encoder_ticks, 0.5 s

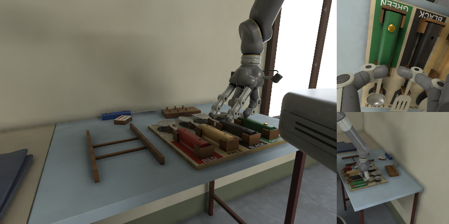R joints -2 22 9 127 -7 39 -126, 456 99 59, -6 8 -100, -56 82 10, 16, tips 0 -21 158, 30 123 158, 0 18 160, -30 124 157. Torso joints 718. Camera -165 371 248, 97 -2 -26, -3 -100 -2
2024,2297,2155,3492,1966,2494,615,16,0,-21,158,30,123,158,0,18,160,-30,124,157,718

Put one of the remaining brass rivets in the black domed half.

2029,2292,2160,3487,1968,2510,606,16,0,-21,159,30,125,157,0,19,160,-30,124,157,718
